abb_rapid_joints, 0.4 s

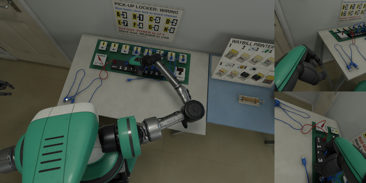R joints 112 85 -102 112 114 -56 -24, 464 -281 138, -9 13 -99, 70 72 3, 13, tips 15 27 124, 15 66 125, 6 43 74, -10 40 66, -22 39 60. L joints 75 98 -63 88 144 -74 -26, 424 431 215, -19 -58 -79, -92 38 -5, 9, tips 15 -29 124, 15 -64 126, 7 -43 74, -10 -40 66, -21 -39 59. Torso joints 207. Base. Camera 12 -231 1061, 31 -6 -95, -17 -98 0
T_ROB_R: MoveAbsJ [112.1,85.2,-102.4,111.5,114.0,-56.4,-23.9], vmax, fine, tool0;
T_ROB_R: g_MoveTo 13.0;
T_ROB_R: Set_thumb [14.9,26.9,124.2];
T_ROB_R: Set_index [15.1,66.4,125.1];
T_ROB_R: Set_middle [6.3,43.3,73.9];
T_ROB_R: Set_ring [-10.2,40.1,66.2];
T_ROB_R: Set_little [-21.6,38.8,59.8];
T_ROB_L: MoveAbsJ [75.1,98.2,-63.5,88.4,143.8,-74.4,-25.6], vmax, fine, tool0;
T_ROB_L: g_MoveTo 9.1;
T_ROB_L: Set_thumb [15.5,-29.3,124.0];
T_ROB_L: Set_index [15.3,-63.8,125.6];
T_ROB_L: Set_middle [6.5,-43.1,74.3];
T_ROB_L: Set_ring [-9.6,-40.1,65.7];
T_ROB_L: Set_little [-21.4,-39.2,59.4];
Set_torso [207.2];
Set_base [0.0,0.0,0.0];

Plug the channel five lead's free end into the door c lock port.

T_ROB_R: MoveAbsJ [106.0,93.2,-104.7,116.9,110.0,-39.6,3.5], vmax, fine, tool0;
T_ROB_R: g_MoveTo 13.1;
T_ROB_R: Set_thumb [14.9,26.2,124.1];
T_ROB_R: Set_index [14.9,66.0,125.1];
T_ROB_R: Set_middle [6.2,43.4,74.1];
T_ROB_R: Set_ring [-10.3,40.1,65.6];
T_ROB_R: Set_little [-21.2,38.7,59.1];
T_ROB_L: g_MoveTo 9.4;
T_ROB_L: Set_thumb [15.5,-29.0,124.0];
T_ROB_L: Set_index [15.9,-64.4,125.7];
T_ROB_L: Set_middle [6.7,-43.3,74.0];
T_ROB_L: Set_ring [-9.6,-40.1,65.8];
T_ROB_L: Set_little [-20.7,-39.1,59.0];
Set_base [0.0,0.1,0.0];
